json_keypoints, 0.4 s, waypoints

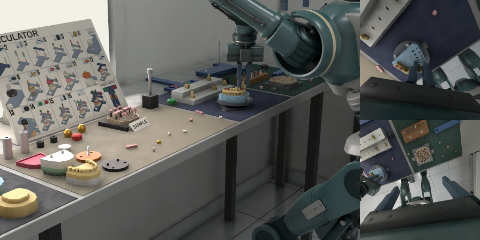R 325 -136 291, 0 0 -100, 0 -100 0, 110. L 323 122 74, 0 1 -100, -72 -69 -1, 13. Base. Camera -822 1534 553, 67 -67 -31, -70 -71 0
{"right": {"points": [325.3, -135.6, 410.8, 325.5, -70.5, 290.8, 325.2, -200.5, 290.8]}, "left": {"points": [323.4, 121.2, 193.8, 311.3, 110.8, 73.8, 335.1, 133.8, 73.9]}, "base": [0.0, 0.0, 0.000]}

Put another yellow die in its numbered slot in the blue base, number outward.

{"left": {"points": [322.9, 124.4, 187.5, 311.8, 115.0, 67.6, 332.2, 134.3, 67.5]}}
